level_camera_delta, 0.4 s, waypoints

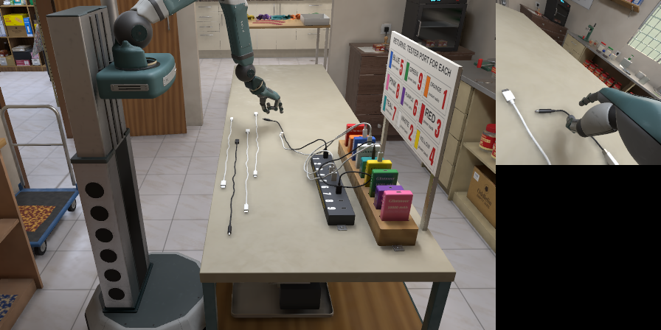R 76 580 1607, -6 98 19, 95 0 31, 9, tips 30 51 118, 22 109 122, 6 41 68. Base. Camera 639, -1 45 89, 100 1 0

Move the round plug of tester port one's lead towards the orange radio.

R500500500500500500563t485436505i494497501m500503506 B500500500
